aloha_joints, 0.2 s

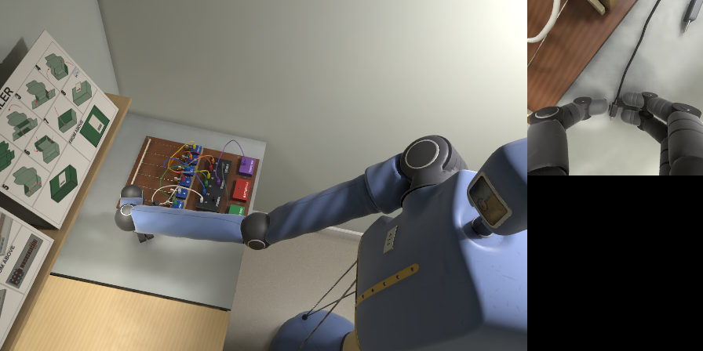R joints 41 -8 5 47 78 -81 156, 914 -229 11, 0 0 -100, -62 79 0, 19, tips 0 -21 159, 15 20 160, -15 20 160. Torso joints 935. Base. Camera 503 437 1557, -1 -56 -83, -98 -16 12
[0.718, -0.139, 0.081, 0.823, 1.355, -1.411, 2.726, 0.12, 0.000, -0.021, 0.159, 0.015, 0.020, 0.160, -0.015, 0.020, 0.160, 0.935, 0.000, 0.000, 0.000]

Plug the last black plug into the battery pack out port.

[0.720, -0.146, 0.100, 0.816, 1.327, -1.390, 2.746, 0.12, 0.000, -0.021, 0.159, 0.015, 0.020, 0.160, -0.015, 0.020, 0.160, 0.935, 0.000, 0.000, 0.000]
